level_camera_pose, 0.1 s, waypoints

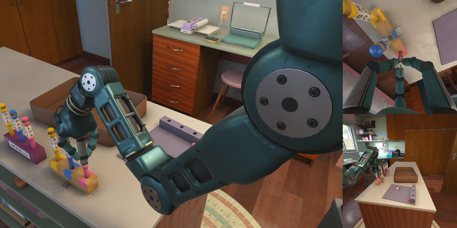R -210 485 491, 0 100 0, 100 0 -7, 13, tips 0 -13 153, 13 7 152, -13 8 152. Base. Camera 614, 3 56 83, 100 -6 0
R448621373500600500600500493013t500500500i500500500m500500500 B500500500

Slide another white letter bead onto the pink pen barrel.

R448621373500600500600500493000t500504497i495497497m508496496
